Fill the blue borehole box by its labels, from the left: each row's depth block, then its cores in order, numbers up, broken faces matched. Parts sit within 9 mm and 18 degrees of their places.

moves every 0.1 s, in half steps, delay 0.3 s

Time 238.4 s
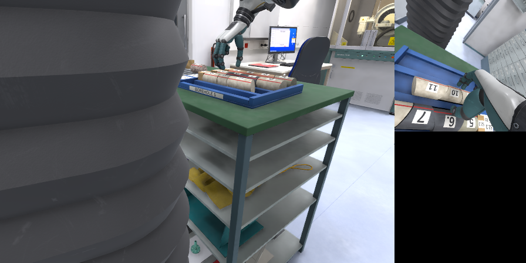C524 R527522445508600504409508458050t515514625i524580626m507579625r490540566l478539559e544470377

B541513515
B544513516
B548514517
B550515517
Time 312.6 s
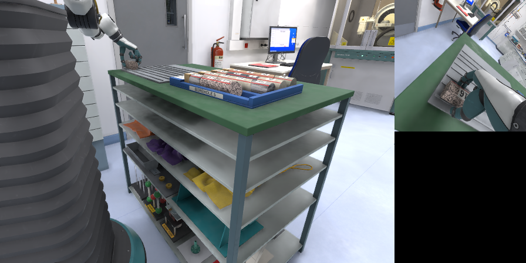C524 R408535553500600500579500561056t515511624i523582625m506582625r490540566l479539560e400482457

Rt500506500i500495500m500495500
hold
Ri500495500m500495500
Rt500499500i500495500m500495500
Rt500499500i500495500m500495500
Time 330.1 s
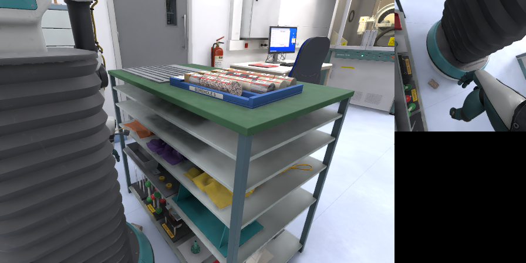C524 R395652476509593536479537410060t515510624i524584625m506584625r490540566l479539559e406533439

R499542498e505550496
R500542500e505550496
R499542498e505552496
R500540500e508552494
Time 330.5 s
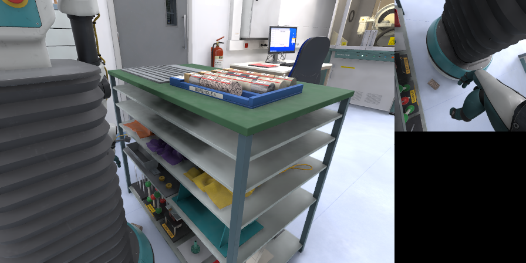C524 R395660476509593536479537410060t515510624i524584625m506584625r490540566l479539559e407543437

R500540500e507552495
R500540500e508552494
R498534501e512552488
R496524502e519550483
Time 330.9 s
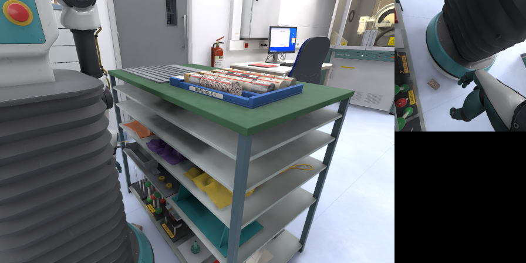C524 R395669476509593536479537410060t515510624i524584625m506584625r490540566l479539559e408553436

Re512532488
R498500501
hold
hold
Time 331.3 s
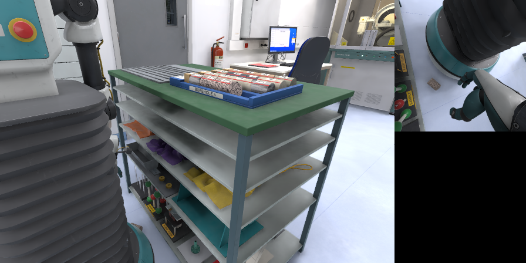C524 R395676477509593536479537410060t515510624i524584625m506584625r490540566l479539559e410563434

hold
hold
R509502496500502500500
R521504493502506499500
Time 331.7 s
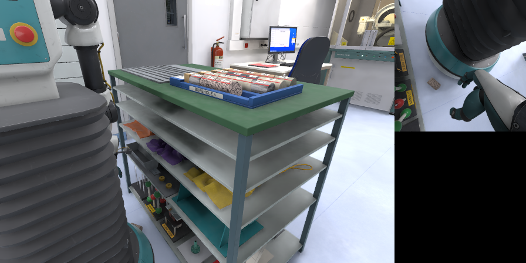C524 R395676477509593536479537410060t515510624i524584625m506584625r490540566l479539559e411564433

R541512489502512499500
R553518486502516499500
R558526484502516499500
R551528487502514499500
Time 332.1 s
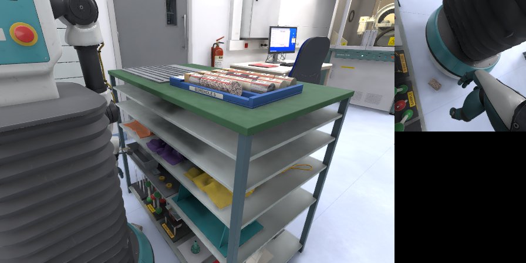C524 R397677476510593537477538410060t515510624i524584625m506584625r490540566l479539559e412564433

R533526490502510499500
R516518496
R505510496
hold
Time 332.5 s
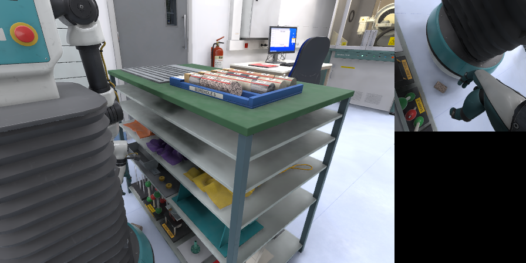C524 R408682474514592536468539414060t515510624i524584625m506584625r490540566l479539559e416564434

R499498498
hold
hold
R499500498e501502502
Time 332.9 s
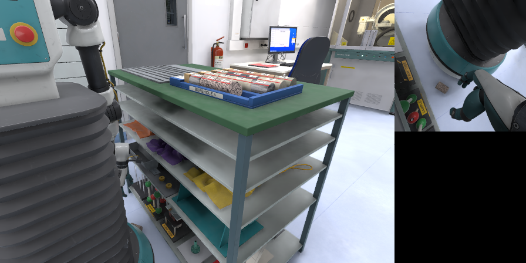C524 R409685474514592537467539414060t515510624i524584625m506584625r490540566l479539559e414563437

R501508497e503510501
R503518497e504522498
R503530497e507536495
R503540497e507546497
R503550497e498550505
R501552497500500500500e493550509
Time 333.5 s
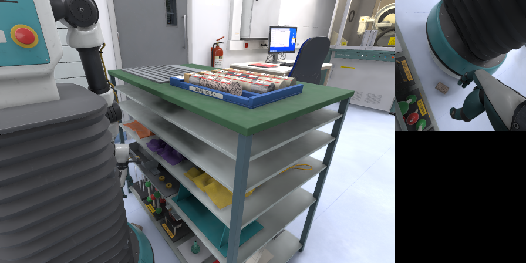C524 R409686473514592536467539414060t515510624i524584625m506584625r490540566l479539559e414565437

R501550497e495550509
R501544497e506552498
R502542499500500500500e510552493
R502542499e510554493
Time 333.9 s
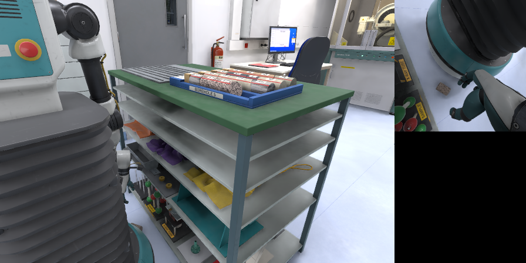C524 R409696473514592536467539414060t515510624i524584625m506584625r490540566l479539559e413574438

R501540497e511554491
R501540497500500500500e513552490
R501542497e510552493
R502542499e508554494
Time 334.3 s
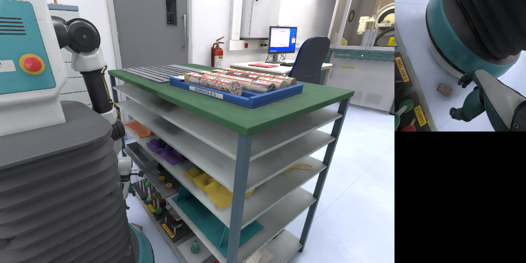C524 R410705472515592536467539414060t515510624i524584625m506584625r490540566l479539559e415584437

R500540500500500500500e509552492
R502540499e513552490
R499542498e509554492
R499544498e508554494
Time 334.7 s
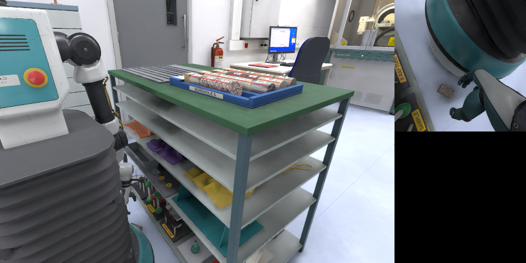C524 R410714472515592535467538414060t515510624i524584625m506584625r490540566l479539559e417594435

R500542500e510554493
R500542500e510554493
R500542500e510554493
R500542500e508554494
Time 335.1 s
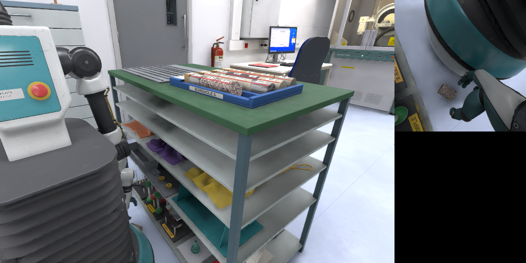C524 R410723472515592535467538414060t515510624i524584625m506584625r490540566l479539559e419604433

R498540501e510552493
R496542502e508552494
R497540503e509554496
R497536503e513552495
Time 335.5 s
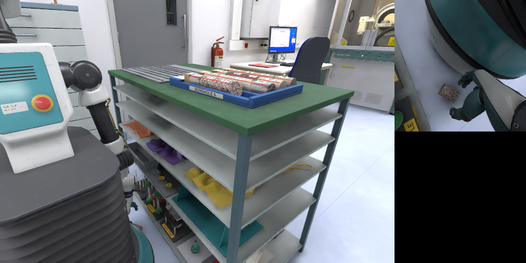C524 R410731472515592535467538414060t515510624i524584625m506584625r490540566l479539559e421614432

R495526504503500501500e519548490
R494516507e514532492
R496504506
hold
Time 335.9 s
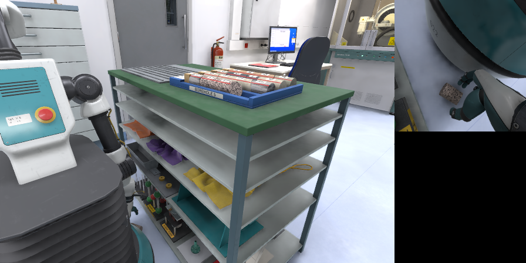C524 R410740472515592535467538414060t515510624i524584625m506584625r490540566l479539559e423624431

hold
hold
hold
hold
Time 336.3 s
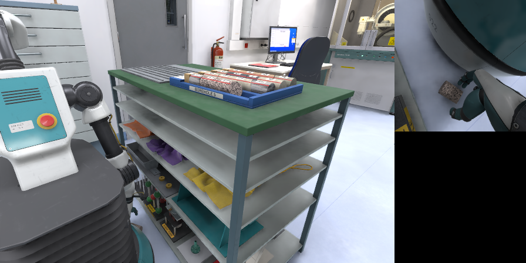C524 R408741474514592536467539414060t515510624i524584625m506584625r490540566l479539559e425628429

R499504498
R498510496
R498522496499500503500
R500532496
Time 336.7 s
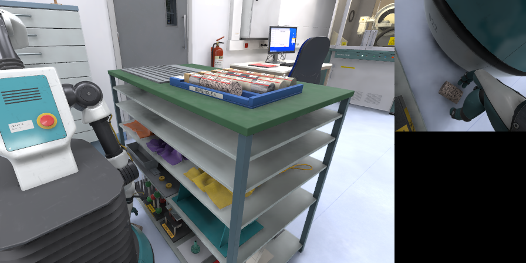C524 R409742474514592536467539414060t515510624i524584625m506584625r490540566l479539559e425628430

R499540498498500501500
R498542496
R499538498
R502532499
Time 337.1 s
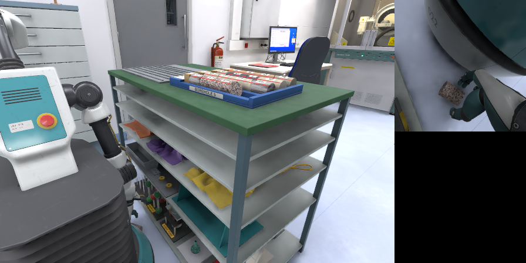C524 R408747473513592536467538414060t515510624i524584625m506584625r490540566l479539559e422630432

R503526501
R501520502
R500514500
R500508500
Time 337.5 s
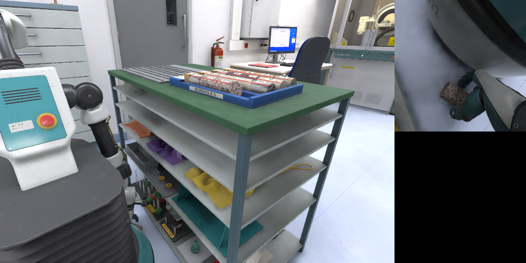C524 R408754473514593535467538414060t515510624i524584625m506584625r490540566l479539559e414632438

R502504499
R503502501
R502500499
hold
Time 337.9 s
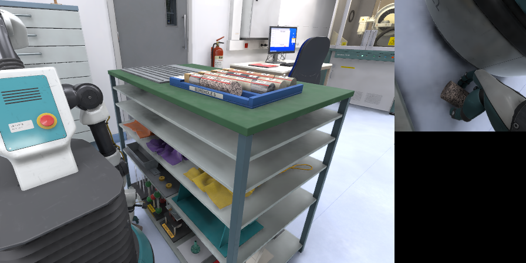C524 R408758473513593535467538414060t515510624i524584625m506584625r490540566l479539559e410633443

Ri501501501
hold
Ri501502501
Rt500505500i500495500m500495500
hold
Rt500505500m500495500
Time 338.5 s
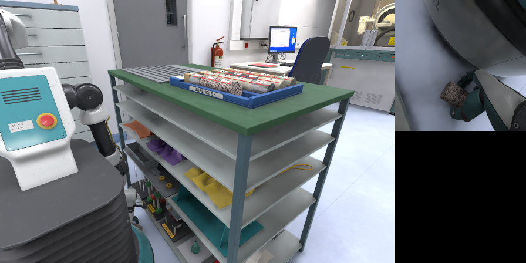C524 R408758473513593535467537413059t515510624i523583625m506584625r490540566l479539559e409633444

Rt500504500i500495500m500495500
R500496500t500504500i500495500m500496500
Rt500504500i500495500m500496500
Rt500499500i500501500m500499500
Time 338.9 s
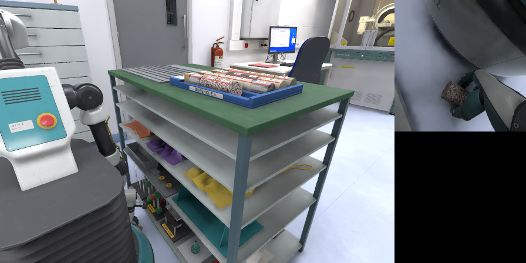C524 R409758473514593535467537413049t515514624i523578625m506579625r490540566l479539559e409633444

Rt501513498i500494499m500495499r500500499l500500499
Rt502527494i499487497m500489497r500500497l500500497
Rt503536490i498482496m500484495l501500497
Ri498482496r500500497
Rt504535489i498480495m499482494r500500497l501501497
hold
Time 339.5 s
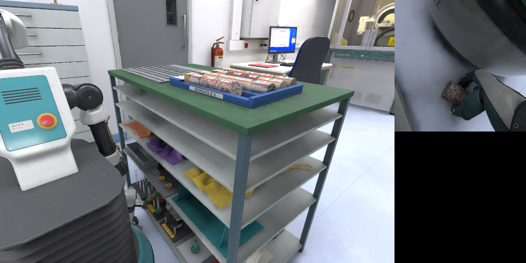C524 R408758473514593535467538414043t515517624i524575625m506576625r490540565l479539558e409633444

R500494500r500500497l500500498
R500488500r500500497l500500498
R500482500
R500474500
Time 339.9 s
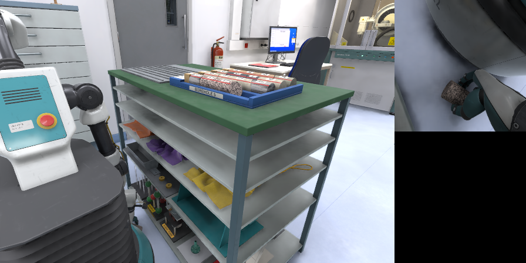C524 R408758473514593535467538414042t515518624i524575625m506575625r490540561l479540555e409633444

R501468497t503535489r500501498l500501499
R501456497
R502448499
R500442500r499501499l500501499
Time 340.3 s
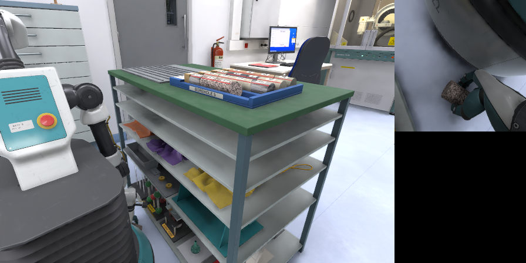C524 R408756474514593535467538414042t515518624i524575625m506575625r490540558l479540553e412632441

R500440500
R500442500
R500448500r500502499
R500460500
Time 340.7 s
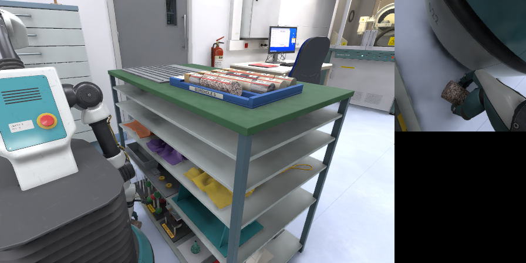C524 R409747473514593535467538414042t515518624i524575625m506575625r490541557l478541552e421630433

R499472498
R499482498
hold
R500494500
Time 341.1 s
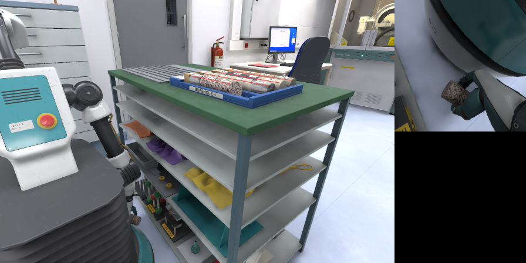C524 R409738473514593535467538414042t515518624i524575625m506575625r490543556l478542551e428627428

hold
hold
hold
hold
R500494500
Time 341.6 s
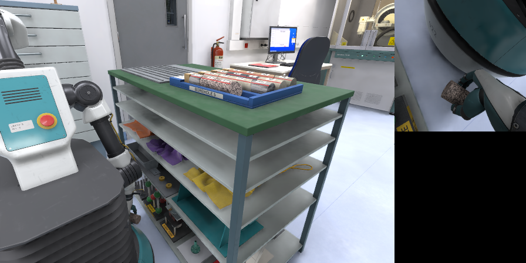C524 R409737473514593535467538414042t515518624i524575625m506575625r490543555l478542551e429627428

R498488501
R497480503501500502500e499486503
R497472503e497476503
R497464503e493466505
R497460499e493462503
R498454501e492454501
R500448500e494450501
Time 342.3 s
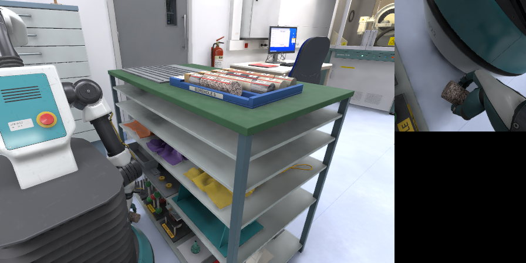C524 R408734474513593536466538414042t515518624i524575625m506575625r490543555l478542551e429624428

R500440500e499446498
R499440498500500500500e501446497
R499446498e497448499
R499448498e496450500
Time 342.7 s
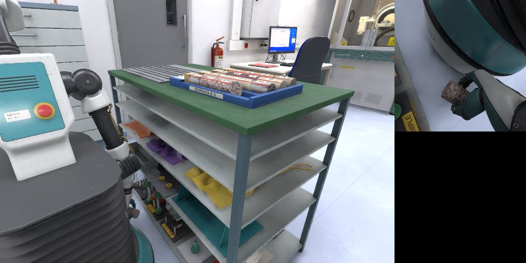C524 R407726475513593536466538414042t515518624i524575625m506575625r490543555l478542551e428616428

R498452501e493452503
R500452500e494452502
R500454500e493452503
R500452500e494450502
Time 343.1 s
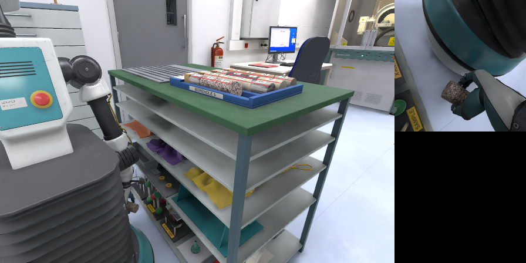C524 R407716475512593536466538414042t515518624i524575625m506575625r490543555l478542551e427606428

R500452500e494450502
R500452500e494450502
R501454497e494452502
R499454498e494452502
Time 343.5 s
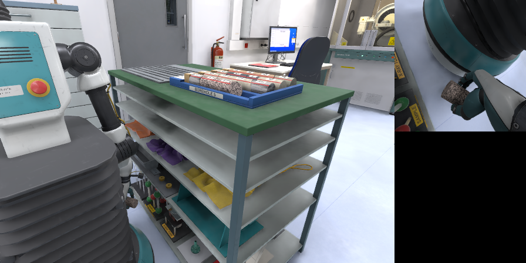C524 R407707475512593536466538414042t515518624i524575625m506575625r490543555l478542551e426597428

R499452498e496452502
R499452498e496452502
R501452497e496452502
R501452497e496450502
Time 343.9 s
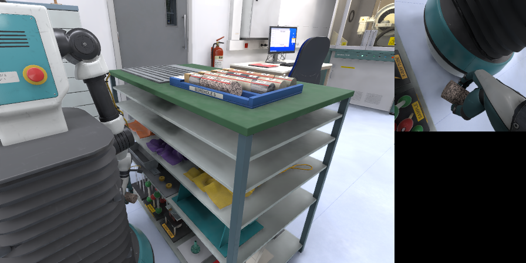C524 R407699475513593536466538414042t515518624i524575625m506575625r490543555l478542551e425588429

R501452497e496450502
R499450498e496450502
R499450498e496450502
R499452498e497450503
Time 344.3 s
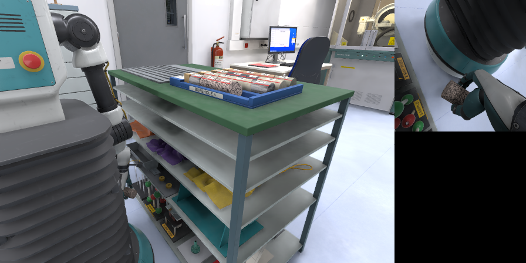C524 R407691475513593536466538414042t515518624i524575625m506575625r490543555l478542551e424579429

R501452497e497450503
R501452497e495450504
R501448497e498450501
R499450498e496450502
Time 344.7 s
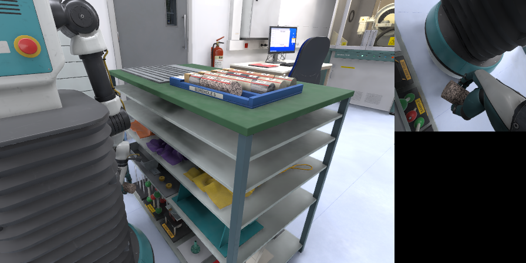C524 R407682475512593536466538414042t515518624i524575625m506575625r490543555l478542551e423570430

R501452497e497450503
R501450497e497452503
R502446499e500450500
R499448498t502535489e497450503
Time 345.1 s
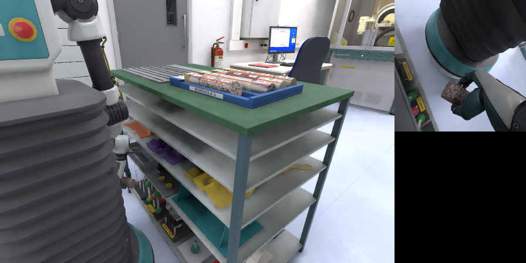C524 R408673474513593536466538414042t515518624i524575625m506575625r490543555l478542551e422560430

R501452497e493450505
R499450498e497450503
R501448497e499450503
R501448497e499450503
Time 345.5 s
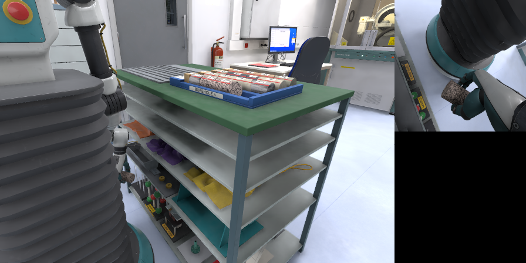C524 R408664474513593536466538414042t515518624i524575625m506575625r490543555l478542551e422551430

R501448497e497450503
R499448498e497450503
R501448497499500498500e497448503
R501448497e497450503
